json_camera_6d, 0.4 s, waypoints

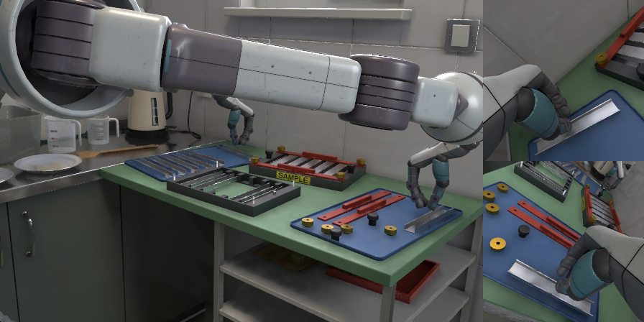R 454 99 1257, 2 97 23, -70 -15 70, 6, tips 21 45 154, 29 72 155, 5 71 154. L -9 -74 1827, -7 97 24, -80 8 -59, 7, tips 21 -44 153, 30 -71 155, 6 -72 155. Base. Camera 477, 2 -96 -27
{"right": {"position": [0.454, 0.099, 1.257], "rotation": [-0.717, 0.171, -0.676, -0.697, -0.149, 0.701], "gripper": 0.006, "thumb": [0.021, 0.045, 0.154], "index": [0.029, 0.072, 0.155], "middle": [0.005, 0.071, 0.154]}, "left": {"position": [-0.009, -0.074, 1.827], "rotation": [0.589, 0.232, -0.774, -0.805, 0.083, -0.588], "gripper": 0.007, "thumb": [0.021, -0.044, 0.153], "index": [0.030, -0.071, 0.155], "middle": [0.006, -0.072, 0.155]}, "base": [0.000, 0.000, 0.000]}

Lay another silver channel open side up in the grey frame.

{"right": {"position": [0.454, 0.125, 1.266], "rotation": [-0.717, 0.170, -0.676, -0.697, -0.149, 0.701], "gripper": 0.007, "thumb": [0.021, 0.045, 0.153], "index": [0.029, 0.072, 0.155], "middle": [0.005, 0.071, 0.154]}, "left": {"position": [-0.011, -0.054, 1.831], "rotation": [0.590, 0.232, -0.774, -0.804, 0.082, -0.588], "gripper": 0.007, "thumb": [0.022, -0.044, 0.153], "index": [0.030, -0.071, 0.155], "middle": [0.006, -0.072, 0.155]}, "base": [0.000, 0.000, 0.000]}
